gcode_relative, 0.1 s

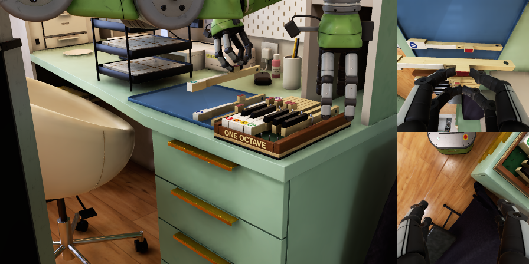R 553 94 176, 0 0 -100, 0 100 0, 126, tips 18 -74 147, 18 74 147, -18 74 147, -18 -74 147. L 337 561 137, 36 -26 -90, 59 80 0, 19, tips 18 17 145, 18 -18 145, -18 -6 141, -18 4 141. Base. Camera 472 -701 407, -19 92 -35, 98 19 -3

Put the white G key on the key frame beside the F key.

T2 G91 G1 X17.8 Y-15.8 Z-0.2 A0.0 B0.0 C0.0 S4.3
